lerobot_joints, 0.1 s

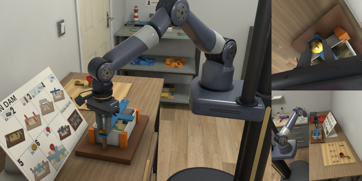R joints -50 62 50 0 67 163, 456 465 956, 0 0 -100, 92 -40 0, 27. Torso joints 585. Base. Camera 161 1254 1492, 20 -89 -42, -97 -22 1
{"j1.pos": -49.5, "j2.pos": 62.3, "j3.pos": 50.0, "j4.pos": 0.0, "j5.pos": 67.3, "j6.pos": 163.1, "grip.pos": 25, "t1.pos": 584.9, "forward.pos": 0.0, "left.pos": 0.0, "turn_left.pos": 0.0}

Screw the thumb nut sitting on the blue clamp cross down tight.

{"j1.pos": -49.5, "j2.pos": 62.4, "j3.pos": 49.9, "j4.pos": 0.0, "j5.pos": 67.5, "j6.pos": 167.4, "grip.pos": 38, "t1.pos": 584.9, "forward.pos": 0.2, "left.pos": -0.2, "turn_left.pos": 0.0}
